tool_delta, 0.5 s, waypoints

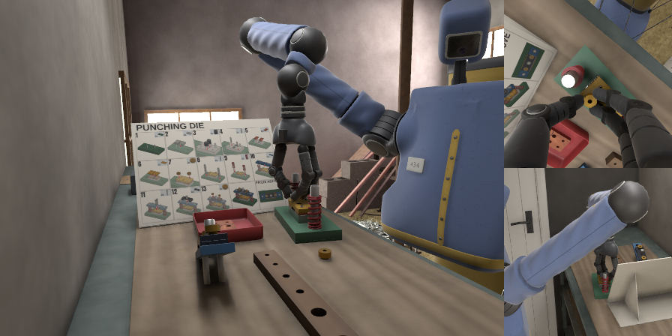R 97 189 835, 0 100 0, 76 0 -66, 10, tips 0 -17 175, 15 17 177, -15 13 177. Camera 281, 0 15 99, 100 3 0

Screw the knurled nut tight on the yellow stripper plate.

R501501498500500533507t500496500i500504500m500505500
